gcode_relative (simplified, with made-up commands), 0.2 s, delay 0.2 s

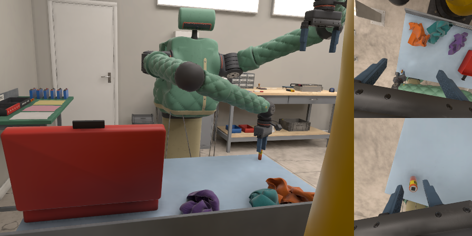R 463 279 61, 1 0 -100, 57 -83 0, 44. L 806 238 552, 0 0 -100, 0 -100 0, 110. Base. Camera 1623 -450 504, -95 23 -22, 22 97 4

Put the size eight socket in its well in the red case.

T1 G91 G1 X0.0 Y-0.2 Z-2.8
